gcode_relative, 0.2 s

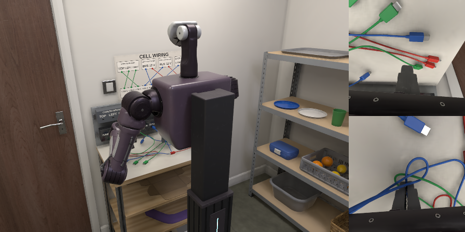R 548 -112 43, 3 10 -99, -96 26 -1, 2. L 504 160 84, 52 -6 -85, 13 99 1, 0. Base. Camera -787 538 792, 82 -45 -36, -49 -87 -2

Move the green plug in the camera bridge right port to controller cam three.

T1 G91 G1 X-0.1 Y0.3 Z0.1 A0.0 B0.0 C0.0 S0.0
T2 G91 G1 X6.5 Y-5.2 Z27.4 A-0.7 B-4.4 C3.5 S31.0
